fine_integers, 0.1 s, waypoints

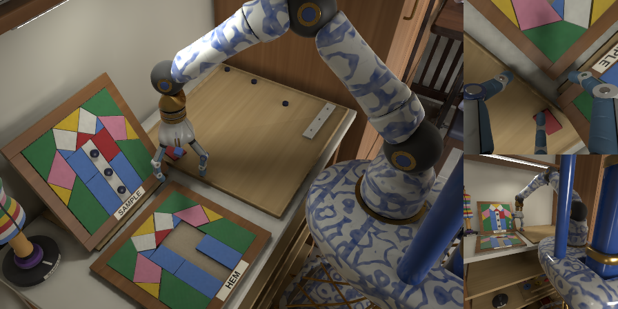R 503 247 52, -12 9 -99, 92 37 -8, 99, tips 0 -58 147, 50 29 147, -50 29 146. Base. Camera -59 680 845, 46 -51 -73, -75 -66 -1
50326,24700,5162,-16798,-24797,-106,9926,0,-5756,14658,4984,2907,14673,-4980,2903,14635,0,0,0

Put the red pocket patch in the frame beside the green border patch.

51205,22238,5930,-18646,-23746,-34,8982,0,-5253,14655,4630,2639,14674,-4541,2640,14636,34,64,9
